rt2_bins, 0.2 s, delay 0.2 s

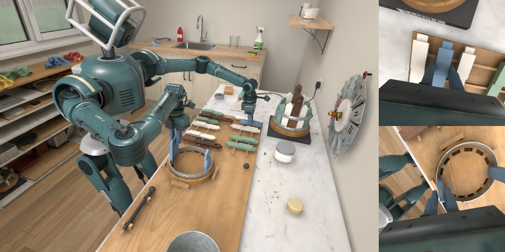R 331 -49 988, 0 0 -100, 97 -23 0, 19. L 591 373 902, 17 0 -99, 0 -100 0, 30. Base. Camera 637 -705 1501, -30 80 -53, 93 36 2

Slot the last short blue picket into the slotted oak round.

0 142 138 162 147 134 89 199 109 101 150 108 153 177 207 128 128 128
